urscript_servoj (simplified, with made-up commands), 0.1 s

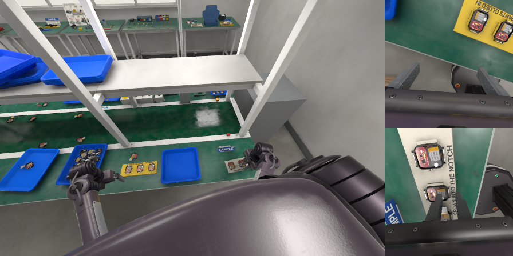R joints -5 -11 59 92 -33 -85 73, 269 -432 41, 2 12 -99, -99 16 0, 24. L joints -3 -1 18 95 -10 -92 -8, 419 322 107, 0 0 -100, 0 -100 0, 110. Torso joints 874. Base. Camera 120 -26 826, 55 -21 -81, -35 -94 0
right: servoj([-0.0802, -0.1866, 1.0320, 1.5995, -0.5837, -1.4808, 1.2684])
right: rq_move(199)
left: servoj([-0.0552, -0.0233, 0.3115, 1.6638, -0.1806, -1.6043, -0.1320])
left: rq_move(0)
set_torso([0.874])
set_base([0.000, 0.000, 0.0000])

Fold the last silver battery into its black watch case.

right: servoj([0.1827, -0.1779, 1.3542, 1.4516, -0.6690, -1.6944, 1.0853])
left: servoj([-0.0560, -0.0232, 0.3105, 1.6651, -0.1803, -1.6047, -0.1312])
set_base([0.000, 0.000, 0.0003])
